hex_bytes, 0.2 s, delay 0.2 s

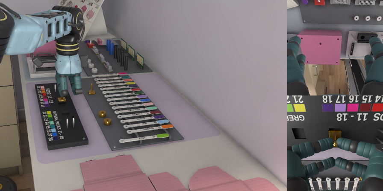R -181 409 815, 0 100 0, -37 0 93, 0, tips 19 -8 109, 19 9 109, -19 7 109, -19 -7 109. L -259 192 1292, 0 100 0, 38 0 -92, 112, tips 19 66 131, 19 -66 131, -19 -66 131, -19 66 131. Base. Camera 1216, 3 43 90, 100 -8 0

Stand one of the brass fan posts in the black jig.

7EE7FD811800800800FFF800800800800800800800800800800800800800800800800800800000800800800800800800800800800800800800800800800
